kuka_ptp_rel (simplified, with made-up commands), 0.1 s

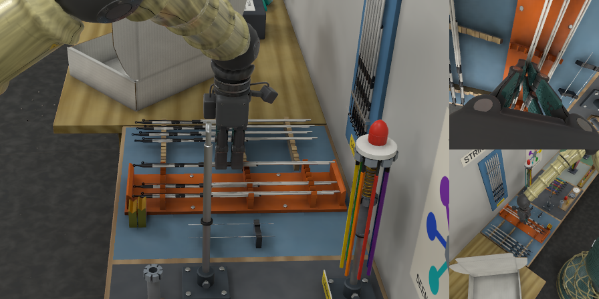R joints 130 11 47 103 -51 -55 68, 683 64 73, 0 1 -100, -7 -100 -1, 7. Torso joints 422. Camera 516 -1053 820, 12 83 -54, 99 -12 3

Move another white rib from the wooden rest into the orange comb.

PTP_REL {A1 -0.06, A2 0.03, A3 0.14, A4 0.05, A5 -0.33, A6 -0.08, A7 0.28}
GRIP(0.0)
